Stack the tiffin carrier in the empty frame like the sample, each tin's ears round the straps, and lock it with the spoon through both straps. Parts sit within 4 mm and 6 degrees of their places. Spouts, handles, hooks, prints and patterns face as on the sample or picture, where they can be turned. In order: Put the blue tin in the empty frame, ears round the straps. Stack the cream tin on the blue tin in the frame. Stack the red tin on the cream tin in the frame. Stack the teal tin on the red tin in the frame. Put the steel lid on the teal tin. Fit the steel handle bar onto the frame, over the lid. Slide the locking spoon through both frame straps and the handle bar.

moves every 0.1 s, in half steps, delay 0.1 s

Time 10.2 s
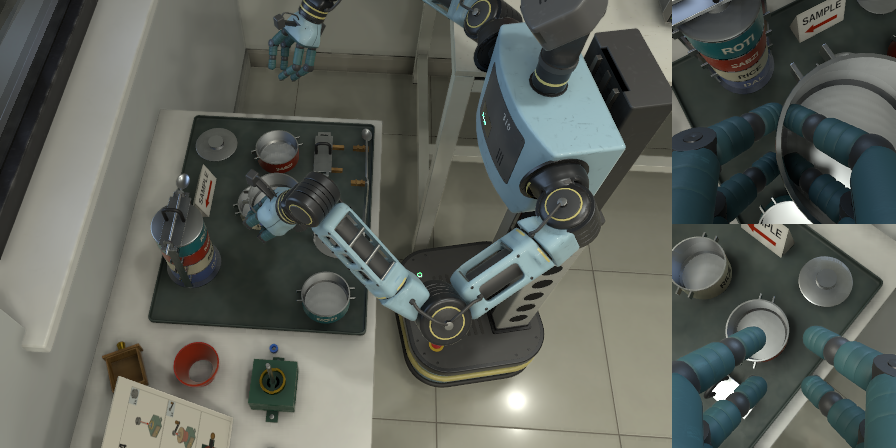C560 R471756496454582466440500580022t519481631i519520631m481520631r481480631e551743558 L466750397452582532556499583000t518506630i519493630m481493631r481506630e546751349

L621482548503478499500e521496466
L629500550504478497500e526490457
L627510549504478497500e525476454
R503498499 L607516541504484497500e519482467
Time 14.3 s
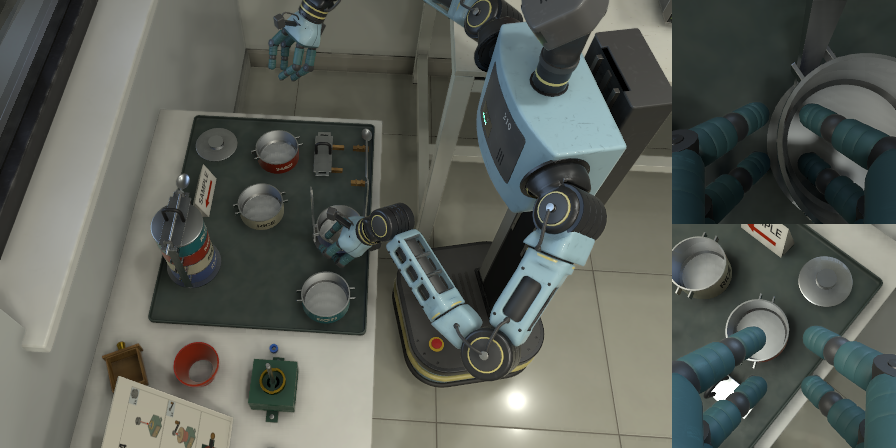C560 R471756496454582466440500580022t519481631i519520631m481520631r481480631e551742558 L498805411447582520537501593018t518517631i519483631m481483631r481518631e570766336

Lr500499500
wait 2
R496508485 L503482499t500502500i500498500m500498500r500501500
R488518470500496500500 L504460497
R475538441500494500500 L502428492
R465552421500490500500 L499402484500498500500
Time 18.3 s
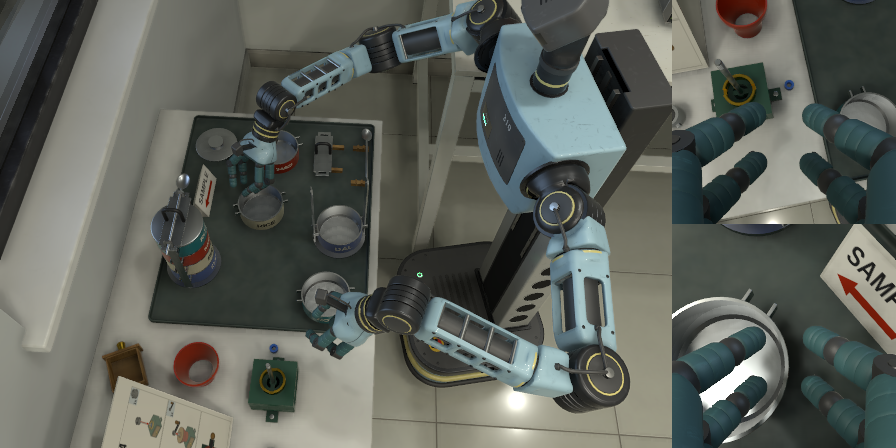C560 R448801446463582457424500565021t519482631i519519631m481519631r481481631e528763518 L495756344445582515526500597022t518519631i519481631m481481631r481519631e596731314

R504530502t500506498i500490497m500490497r500510497
R504514502t500499501i500501501m500501501r500499501
R502504501
Rt500503501i500498501m500498501r500502501
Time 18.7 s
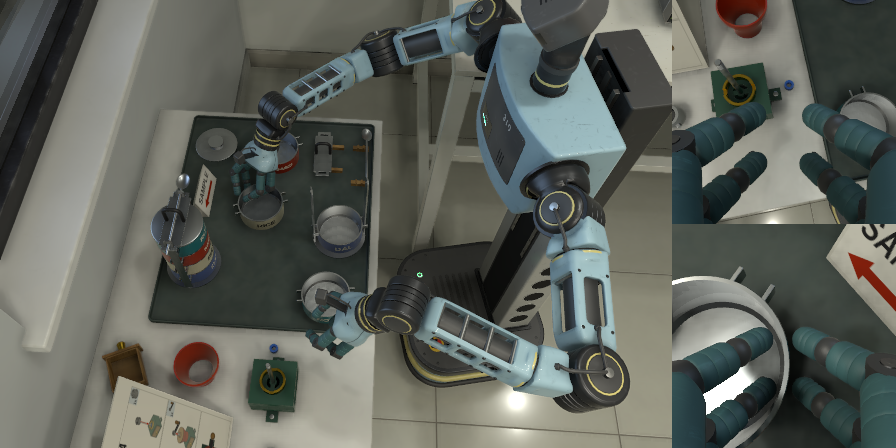C560 R448806446463582457424500565010t519486630i519512630m481512630r481488630e529764518 L495756344445582515526500597022t518519631i519481631m481481631r481519631e596731314

hold
Rt500505500
Rt500505500i500496500m500496500r500504500
Rt500505500i500496500m500496500r500504500
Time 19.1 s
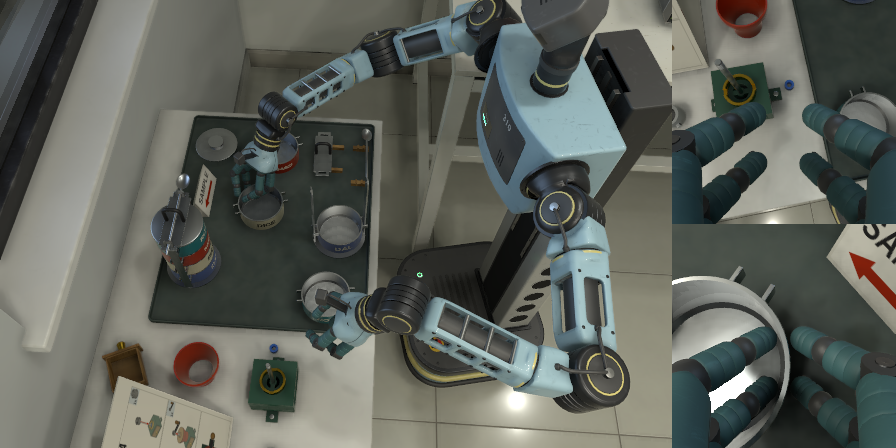C560 R448806446463582457424500566006t519489631i519511631m481511631r481488631e529764517 L495756344445582515526500597022t518519631i519481631m481481631r481519631e596731314

Rt500505500i500496500m500496500r500504500
Rt500500499i500496500m500501500r500504500
Rt500502499i500499499m500498499r500501499
Rt500513494i500482491m500482491r500517491
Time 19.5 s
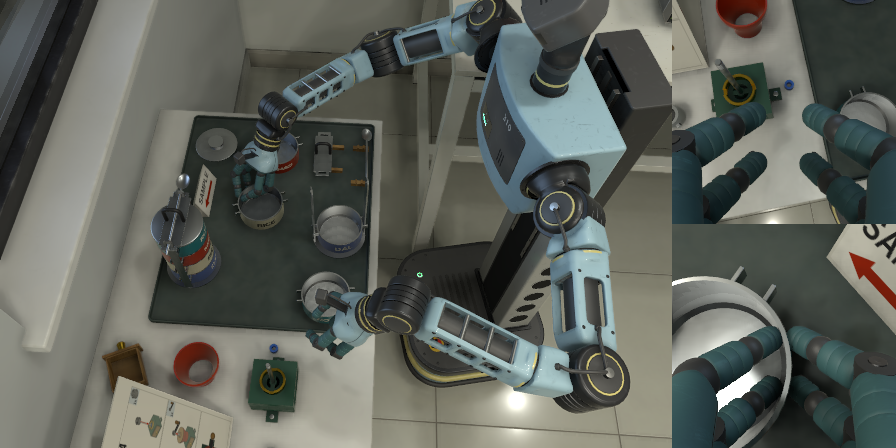C560 R448806446463582457424500565001t519492632i519509631m481510631r481491631e529764517 L495756344445582515526500597022t518519631i519481631m481481631r481519631e596731314

Rt500523486i500468478m500467478r500531478
Rt500525484i500465473m500464473r500535474
Ri500465473
Ri500465472m500465473r500534474
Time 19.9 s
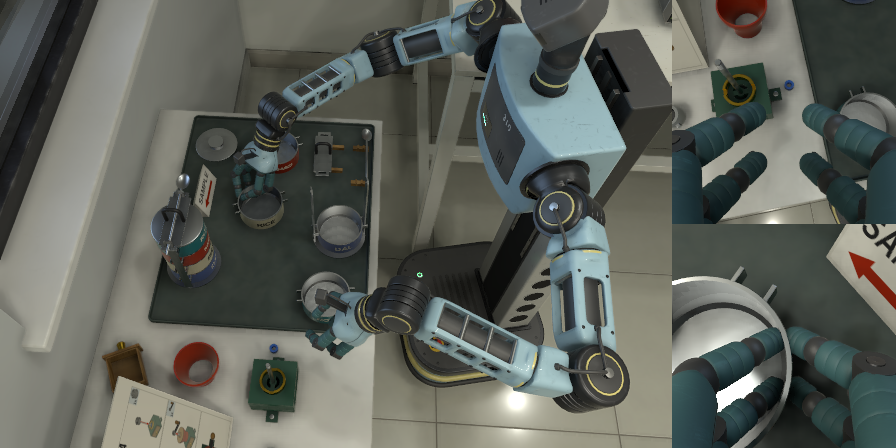C560 R448806446463582457424500565000t518494630i519507630m481507630r481494630e529764517 L495756344445582515526500597022t518519631i519481631m481481631r481519631e596731314

Rt500524484i500464471m500464472r500535473
Rt500525484
Rt500525483i500463470m500463471r500536471
Rt501526483i500462469m500462470
R504490502t501526482i500462467m500462468r500537469
R504474502e499500497
R507448499
R514418498
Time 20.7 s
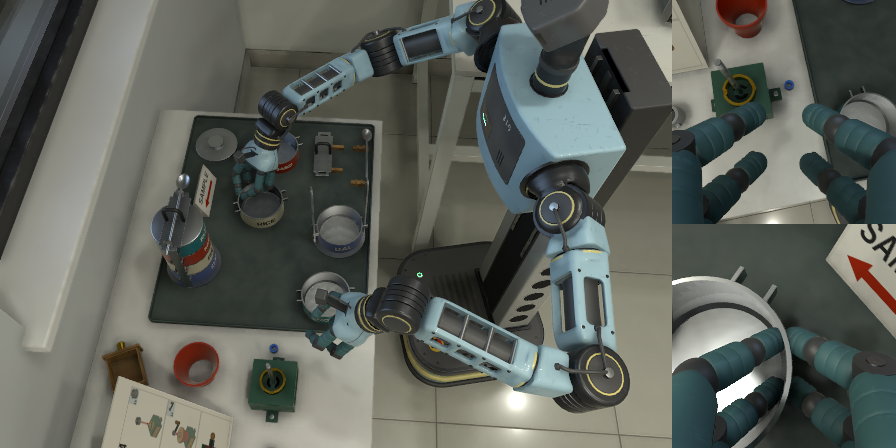C560 R448804446462582457424500566000t519495630i519507630m481507630r481494630e529764518 L495756344445582515526500597022t518519631i519481631m481481631r481519631e596731314

R525392494
R532374494498502499500
R538366492
R540362491
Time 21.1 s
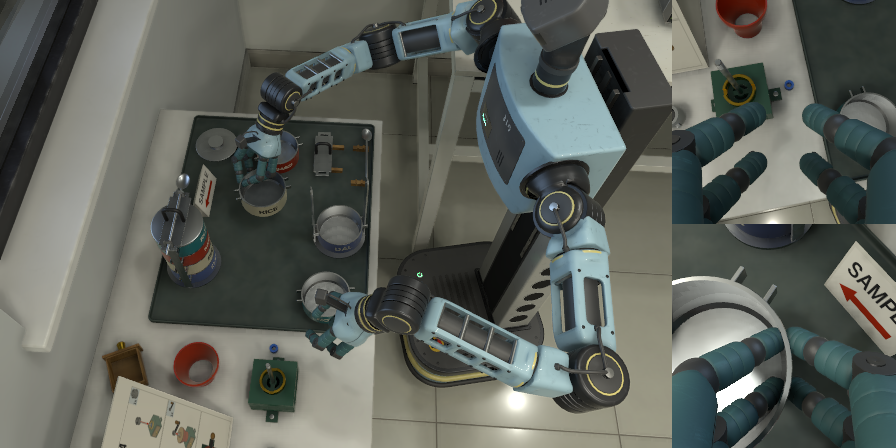C560 R452785445462582457425500566000t519495630i519507630m481507630r481494630e527759520 L495756344445582515526500597022t518519631i519481631m481481631r481519631e596731314

R541362489
R541362489501502498500e475456488
R541362489
R544364488499502497500
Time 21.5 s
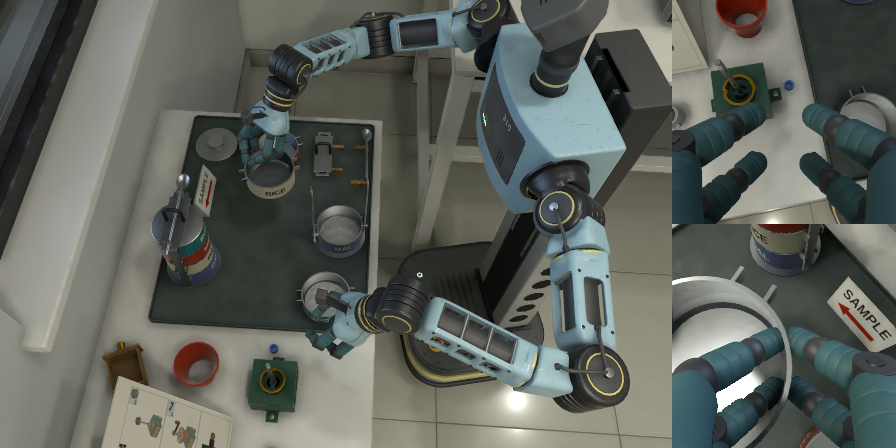C560 R457766443462582457425500567000t519495630i519507630m481507630r481494630e524754520 L495756344445582515526500597022t518519631i519481631m481481631r481519631e596731314

R554378486
R568402480498502499500
R587434476498504499500
R609464469497506496500
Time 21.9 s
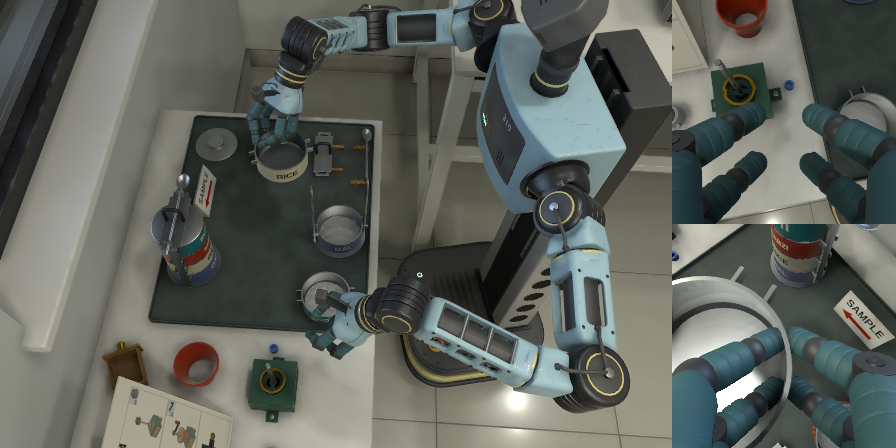C560 R466748440462582457426501568000t519495630i519507630m481507630r481494630e520747518 L495756344445582515526500597022t518519631i519481631m481481631r481519631e596731314

R622488464497506496500e501514485
R626504462497506496500e503522486
R612512466e501508494
R591514473499504497500e498496499
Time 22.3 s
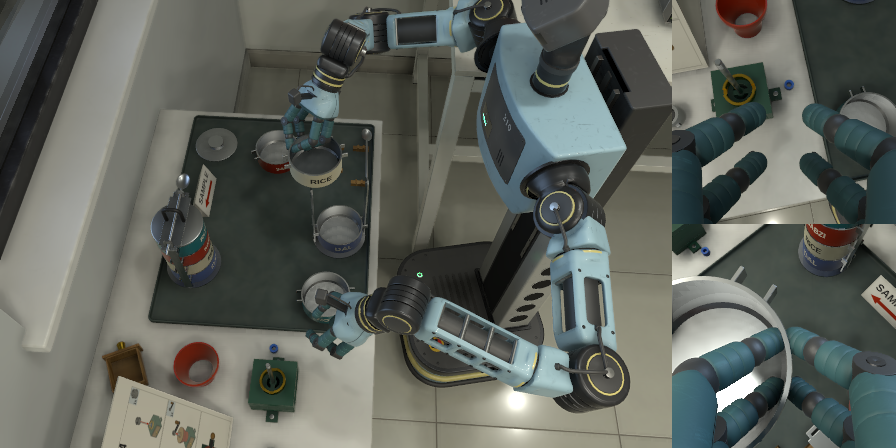C560 R486746434461582458429502570000t519495630i519507630m481507630r481494630e520748516 L495756344445582515526500597022t518519631i519481631m481481631r481519631e596731314

R562512483
R535508493
hold
hold
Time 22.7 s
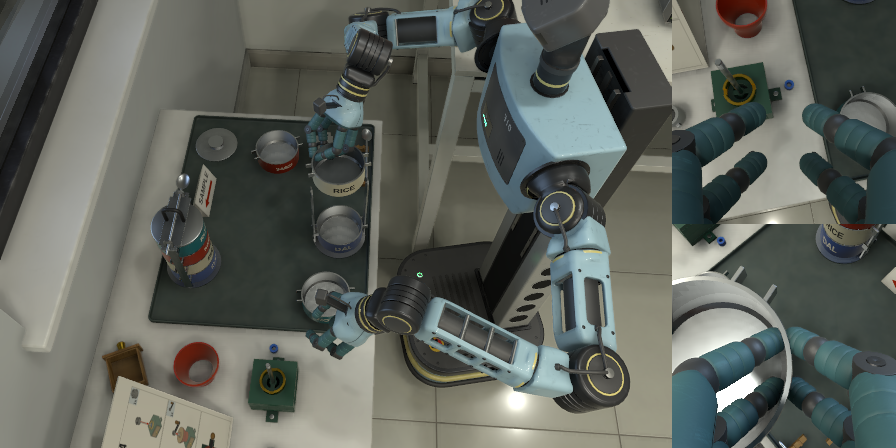C560 R494748431461582458430503571000t519495630i519507630m481507630r481494630e520747516 L495756344445582515526500597022t518519631i519481631m481481631r481519631e596731314

hold
R504498502498500499500
Rt500526483m500462469
R504500502
R504512500504502502500
R504528500505504503500
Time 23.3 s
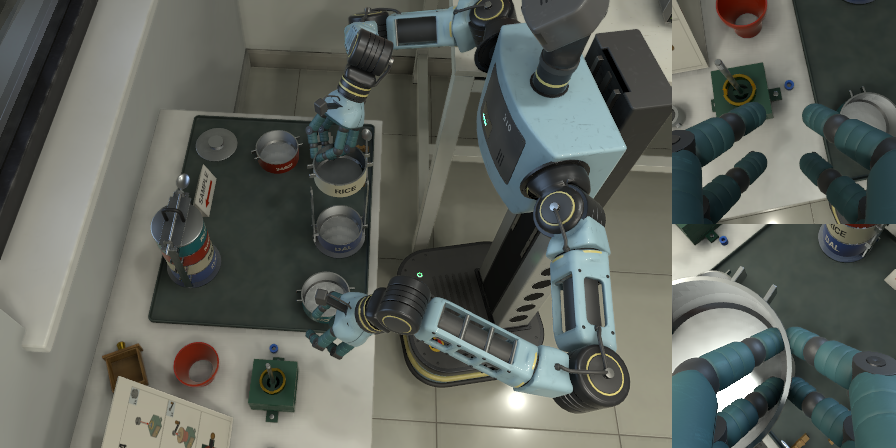C560 R494748431461582458430503571000t518495630i519507630m481507630r481494630e520748516 L495756344445582515526500597022t518519631i519481631m481481631r481519631e596731314

R504552500505506503500
R504576500504504502500
R504594502
R503604504
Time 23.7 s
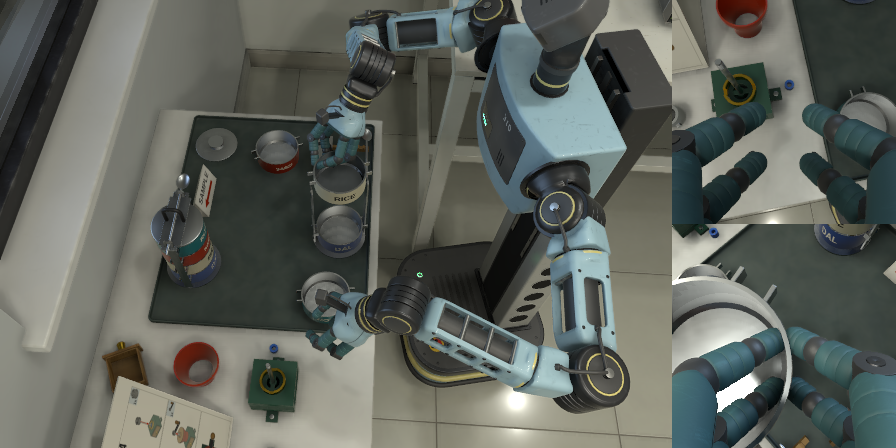C560 R494757431459583461432500573000t518495630i519507630m481507630r481494630e522752518 L495756344445582515526500597022t518519631i519481631m481481631r481519631e596731314

R503610504
R503612504
R504610502i500461466
R504608502
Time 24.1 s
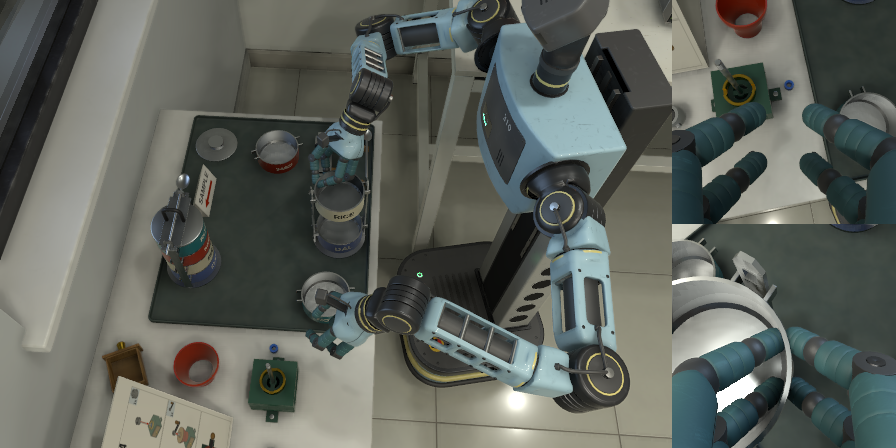C560 R494774431459583461432500573000t518495630i519507630m481507630r481494630e527759523 L495756344445582515526500597022t518519631i519481631m481481631r481519631e596731314

R503600504e532540516
R505586504
R505566504
R504544502
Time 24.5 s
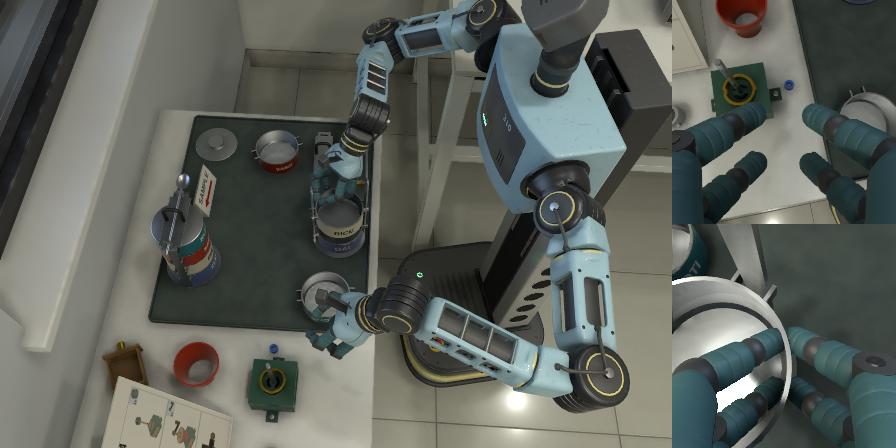C560 R494789431459583462432500573000t518495630i519507630m481507630r481494630e531763525 L495756344445582515526500597022t518519631i519481631m481481631r481519631e596732314

R502524501
hold
hold
R503500504t501520489i500468477m500469479r500530479
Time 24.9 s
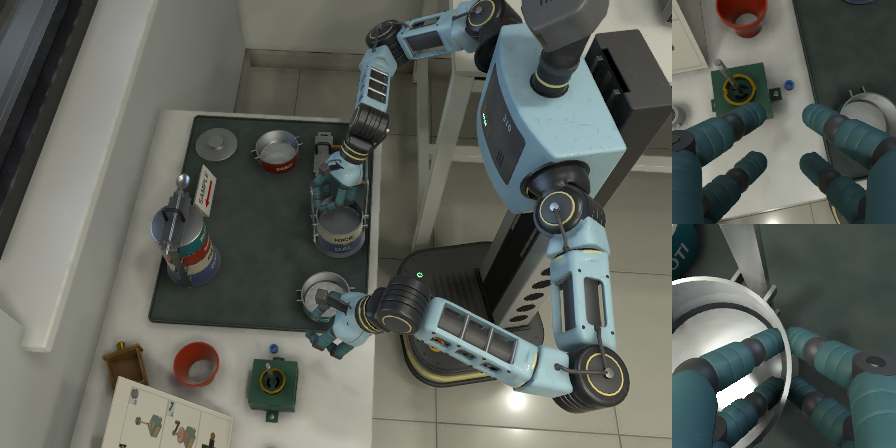C560 R494795431459583461432500573000t518495630i519507630m481507630r481494630e533765525 L495756344445582515526500597022t518519631i519481631m481481631r481519631e596732314

Rt500507497i500488494m500488495r500511495
Rt500499500i500501500m500501500r500499500
Rt500497500i500503500m500503500r500497500
Rt500496500i500505500m500505500r500495500
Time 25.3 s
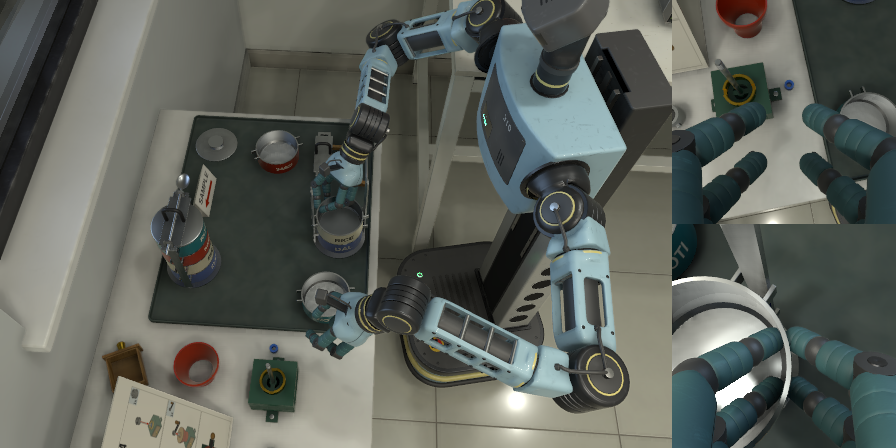C560 R495795431459583461432500573001t518492630i519509631m481509631r481491631e533765525 L495756344445582515526500597022t518519631i519481631m481481631r481519631e596732314

Rt500491500i500508500m500509500r500492500
Rt500491500i500508500r500491500
Rt500494500i500505500m500505500r500494500
hold
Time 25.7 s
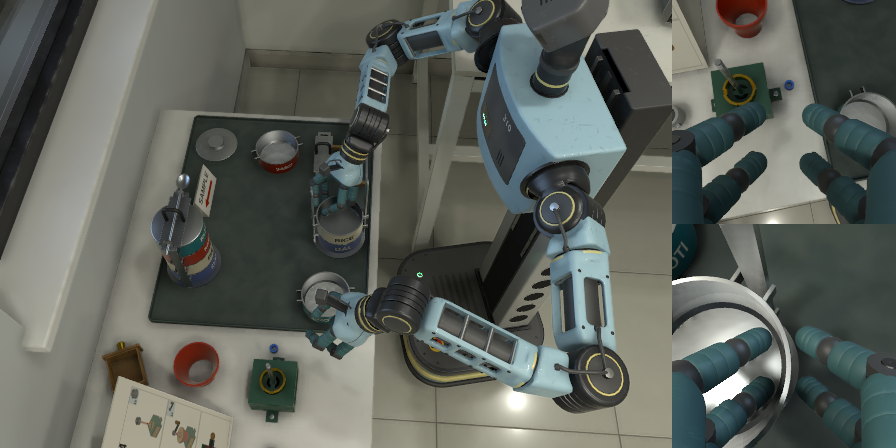C560 R495795431459583461432500573016t518484630i519516631m481517631r481484630e533765525 L495756344445582515526500597022t518519631i519481631m481481631r481519631e596732314

Rt500500501
hold
Rr500500501
Rm500500501
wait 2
R502482501t500498500i500502501m500502500r500498500
R500460500r500497500
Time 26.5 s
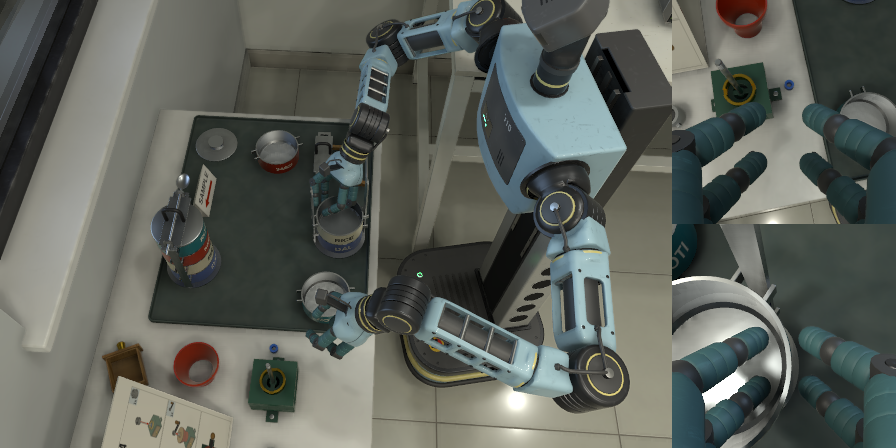C560 R495794431459583461432500573018t518483631i519517631m481518631r481483631e533765525 L495756344445582515526500597022t518519631i519481631m481481631r481519631e596732314

R502424501r500498500
R502394501i500501500
R501370503
R501360503
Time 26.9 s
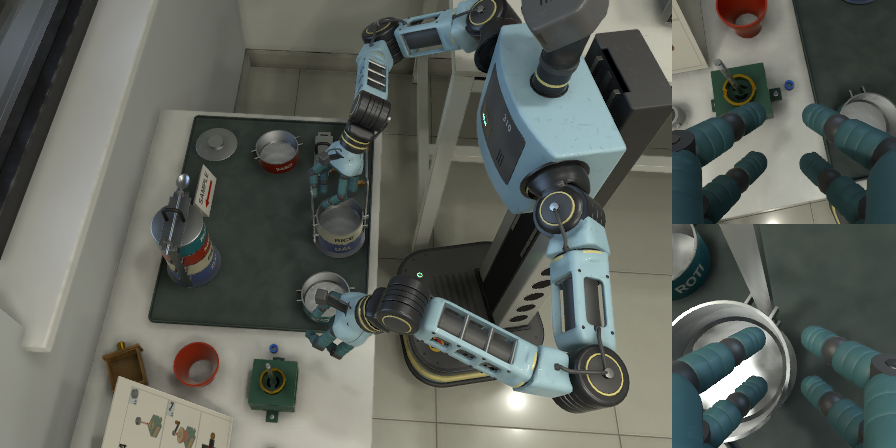C560 R495782431459582461432500573021t518481631i519519631m481519631r481481631e530762524 L495756344445582515526500597022t518519631i519481631m481481631r481519631e596732314

R501358503
R501366507e463446466
R492396516e476460481
R482436531500498500500
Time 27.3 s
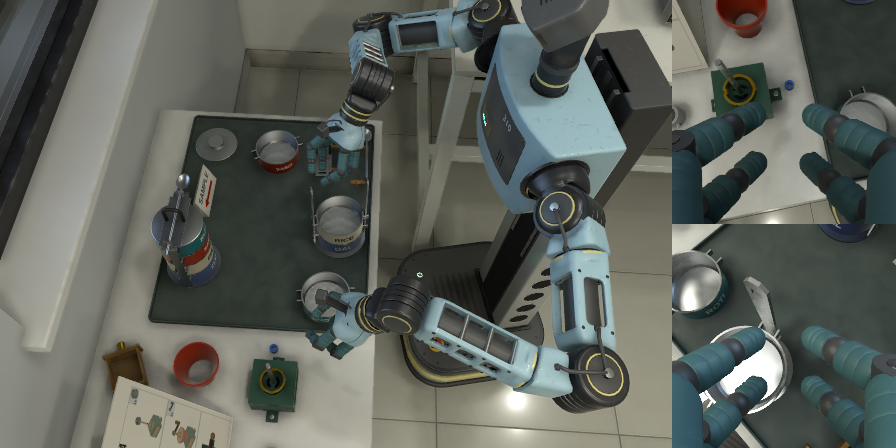C560 R494761431459582461432500573021t518481631i519519631m481519631r481481631e523753520 L495756344445582515526500597022t518519631i519481631m481481631r481519631e596732314

R465486554500494500500
R449524577499492502500
R436550593499492502500
R429564603499492502500
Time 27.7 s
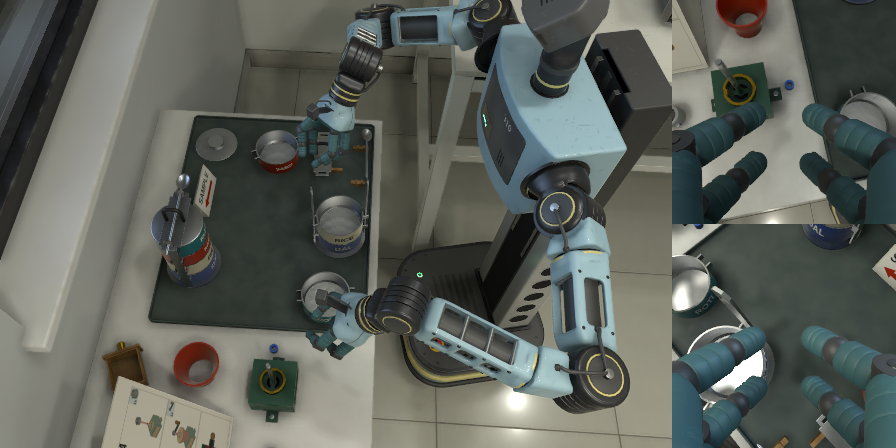C560 R488758439460582460429500571021t518481631i519519631m481519631r481481631e524751524 L495757344445582515526500597022t518519631i519481631m481481631r481519631e596731314

R427570607500490500500
R425572608502490501500
R426574611501490503500
R424572610501490503500
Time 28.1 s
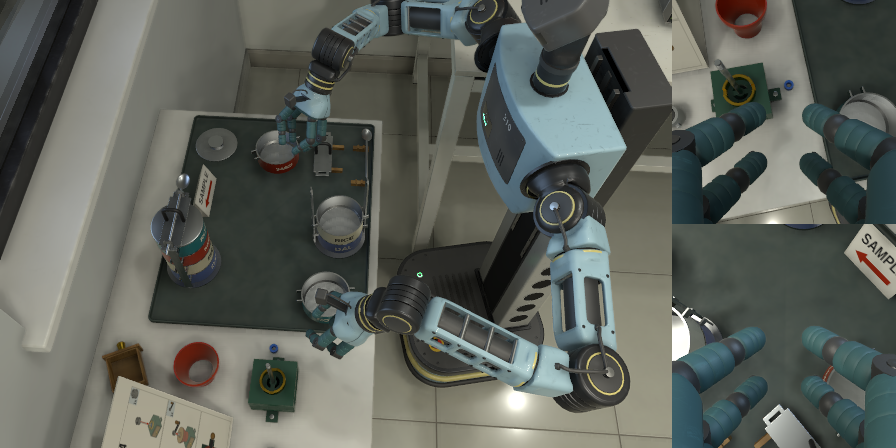C560 R475771458463582457425500566021t518481631i519519631m481519631r481481631e535753541 L495756344445582515526500597022t518519631i519481631m481481631r481519631e596731314

R426572611499492502500
R427572609499492502500
R428572605499492502500
R433572596501492503500
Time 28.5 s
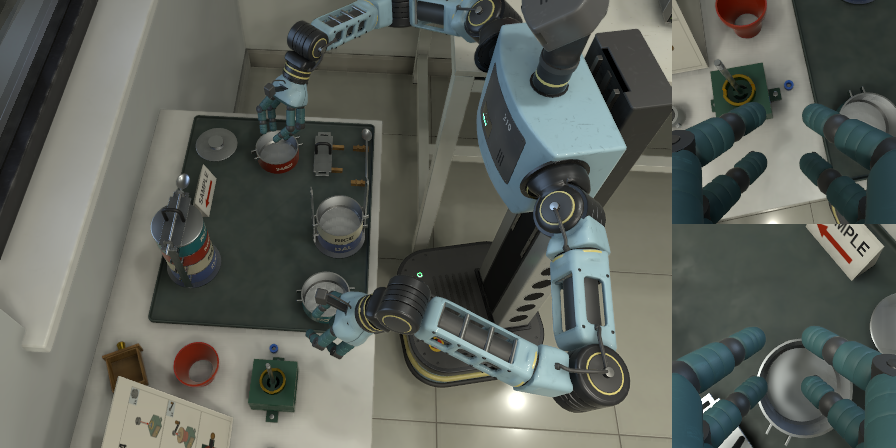C560 R463782475465582455422500562021t518481631i519519631m481519631r481481631e541753546 L495756344445582515526500597022t518519631i519481631m481481631r481519631e596731314

R450564575
R465554552502496501500
R484534528
R494518513
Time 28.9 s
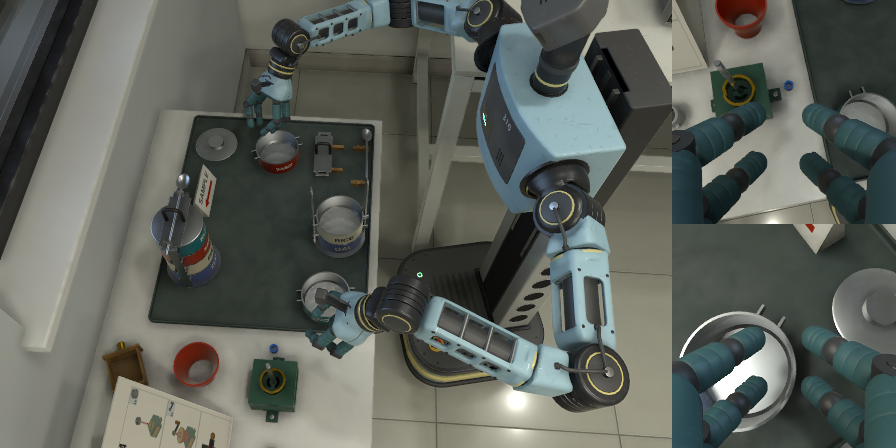C560 R455792485466582454420500560021t518481631i519519631m481519631r481481631e542754546 L495756344445582515526500597022t518519631i519481631m481481631r481519631e596731314

hold
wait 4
R503498499
hold
R503498499
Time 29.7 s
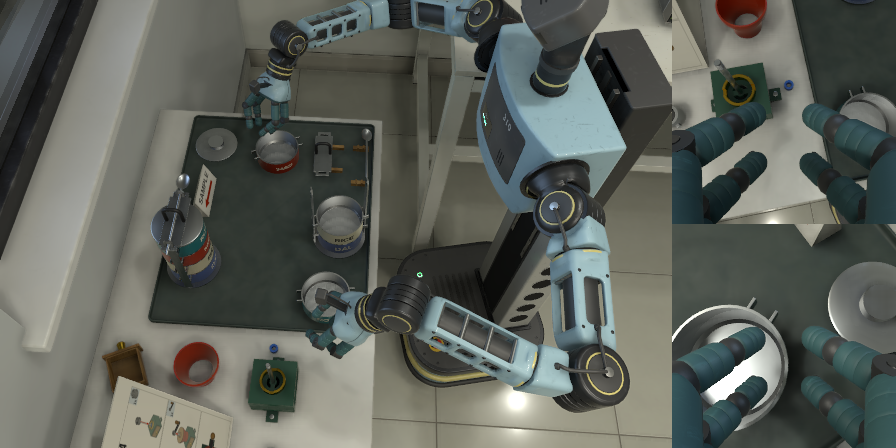C560 R455793486466582454420500560021t518481631i519519631m481519631r481481631e542754546 L495756344445582515526500597022t518519631i519481631m481481631r481519631e596731314

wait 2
R501514498
R501530498
R500554500
R502566501t500501500i500499500m500499500r500501500
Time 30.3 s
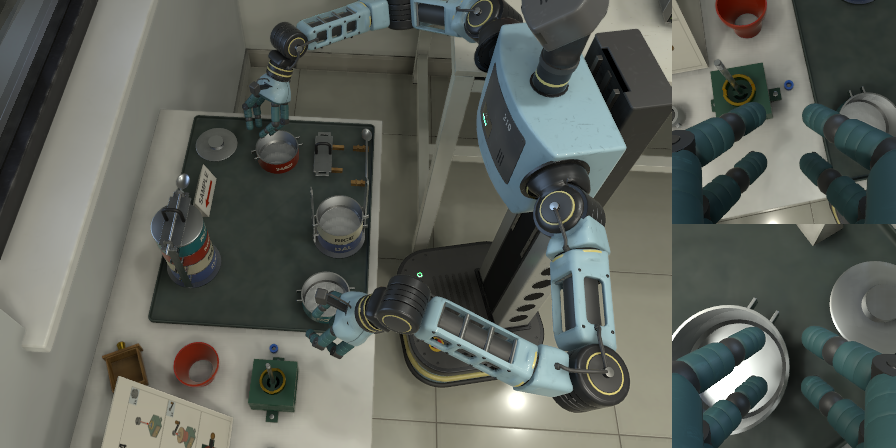C560 R455795485466582454420500560021t518481631i519519631m481519631r481481631e542756546 L495756344445582515526500597022t518519631i519481631m481481631r481519631e596731314

R502564501t500506498i500492497m500492497r500508497
R504552502t500503500i500497500m500497500r500503500
R504530502t500506498i500491497m500491497r500509497
R504516502499500502500t500499501i500502501m500502501r500498501
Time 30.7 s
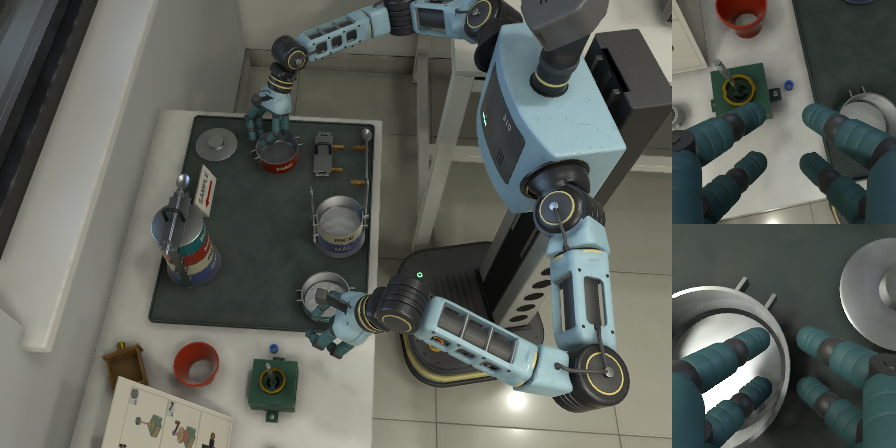C560 R455805485466582454420500560013t518485631i519515630m481515630r481485630e543758544 L495756344445582515526500597022t518519631i519481631m481481631r481519631e596731314

Ri500502501m500501501r500498501
R502500501t500503501i500499502m500499502r500502502
Ri500497501m500497501r500503501
Rt500505500i500495500m500496500r500504500
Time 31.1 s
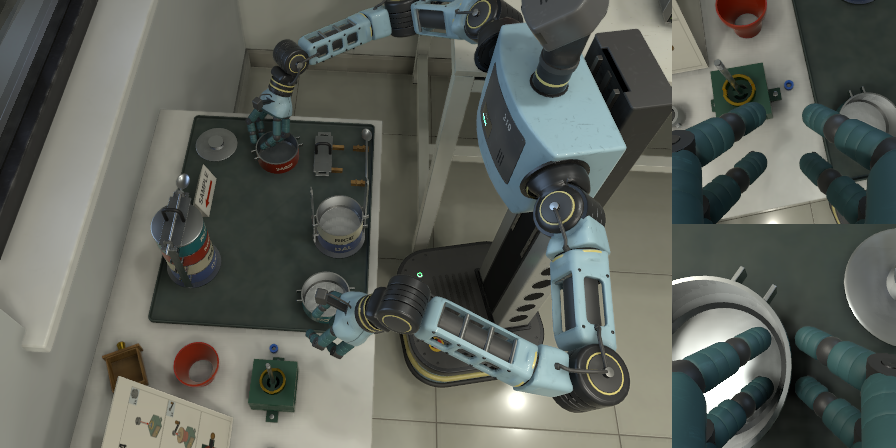C560 R455806485466582454420500560013t518485631i519515631m481515631r481485631e543759545 L495756344445582515526500597022t518519631i519481631m481481631r481519631e596731314

Rt500505500i500494500m500495500r500506500
Rt500505500i500495500m500495500
Rt500505500i500495500m500495500r500505500
Rt500501500i500499500m500499500
